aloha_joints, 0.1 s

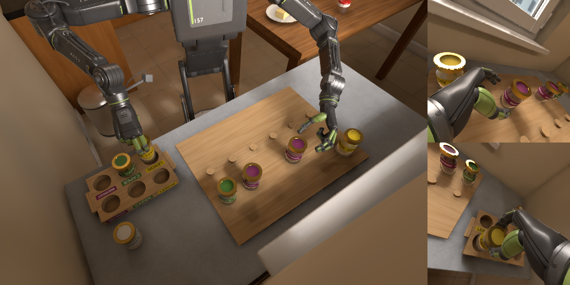R joints 112 74 -123 114 65 -46 43, 481 -325 987, 1 0 -100, 99 15 1, 53, tips 15 13 124, 24 80 126, 6 81 125, -10 43 56, -22 42 51. L joints 24 52 -34 92 77 -21 48, 571 235 925, 28 -83 -49, -95 -32 0, 73, tips 15 -3 124, 24 -90 126, 6 -91 126, -10 -40 66, -21 -39 60. Torso joints 461. Base. Camera 979 -170 1650, -55 9 -83, 22 97 -4
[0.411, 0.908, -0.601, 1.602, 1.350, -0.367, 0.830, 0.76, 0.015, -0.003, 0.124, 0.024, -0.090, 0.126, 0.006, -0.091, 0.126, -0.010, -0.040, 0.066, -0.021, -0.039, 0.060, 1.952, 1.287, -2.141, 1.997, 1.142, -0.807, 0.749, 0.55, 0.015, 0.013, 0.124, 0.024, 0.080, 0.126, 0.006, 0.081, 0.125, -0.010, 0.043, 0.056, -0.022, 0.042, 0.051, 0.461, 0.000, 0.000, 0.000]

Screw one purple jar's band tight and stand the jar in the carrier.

[0.420, 0.860, -0.611, 1.586, 1.272, -0.369, 0.875, 0.76, 0.015, -0.003, 0.124, 0.024, -0.090, 0.125, 0.006, -0.091, 0.126, -0.010, -0.040, 0.066, -0.021, -0.039, 0.060, 1.938, 1.285, -2.142, 2.002, 1.121, -0.799, 0.767, 0.39, 0.015, 0.030, 0.122, 0.022, 0.070, 0.124, 0.005, 0.073, 0.124, -0.010, 0.043, 0.056, -0.022, 0.042, 0.050, 0.461, 0.000, 0.000, 0.000]
